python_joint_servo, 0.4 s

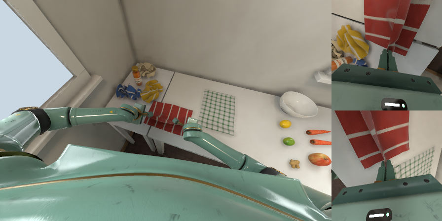R joints 18 22 -62 105 23 -97 14, 377 -90 62, 51 -4 -86, 84 -16 51, 2. L joints 42 47 -85 107 33 -61 -4, 418 184 69, 49 -16 -86, -85 15 -51, 2. Torso joints 420. Base. Head 8 60. Camera 106 10 685, 50 7 -87, 14 -99 0
right.servo_j([0.312, 0.380, -1.090, 1.829, 0.402, -1.684, 0.252])
right.gripper.move(0.002)
left.servo_j([0.736, 0.821, -1.478, 1.866, 0.581, -1.071, -0.069])
left.gripper.move(0.002)
torso.move(0.420)
base.move(0.000, 0.000, 0.000)
head.move(0.140, 1.046)

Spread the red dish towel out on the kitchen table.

right.servo_j([0.255, 0.376, -1.162, 1.790, 0.238, -1.620, 0.317])
right.gripper.move(0.000)
left.servo_j([0.612, 0.826, -1.474, 1.845, 0.351, -1.008, 0.017])
left.gripper.move(0.000)
